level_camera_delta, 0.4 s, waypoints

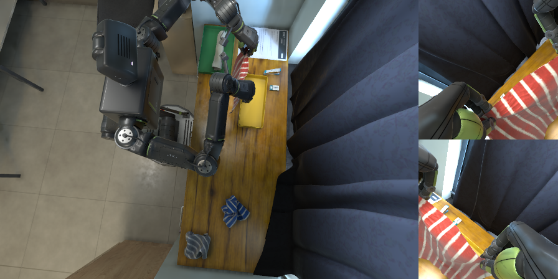R 138 842 380, -2 99 17, 100 1 7, 0, tips 14 42 125, 19 52 126, 3 49 125, -13 47 122, -28 49 109. L 159 840 564, 2 100 4, -96 1 27, 0, tips 16 -46 122, 22 -56 126, 4 -53 124, -13 -49 122, -27 -51 110. Base. Camera 1922, 0 98 20, 100 0 0

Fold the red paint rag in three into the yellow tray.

R529508496498501500500t503524490i500486494m501494497r500501500l500500500 L529513501500501500500t501487494i498511495m500503498r500499500l500500500 B500500500
